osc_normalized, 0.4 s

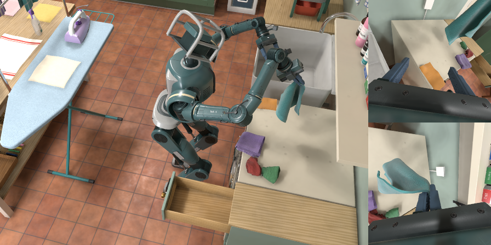R 565 -68 1260, 69 8 -72, 71 10 70, 4. L 442 272 1097, 56 -64 -53, -67 -72 18, 90. Base. Camera 304 -1331 2458, -14 60 -79, 97 23 0

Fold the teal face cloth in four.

[0.000, 0.000, 0.000, 0.000, 0.000, 0.000, 0.88, 0.119, -0.293, 0.207, -0.172, -0.100, -0.390, -0.63, 0.000, 0.000, 0.000]
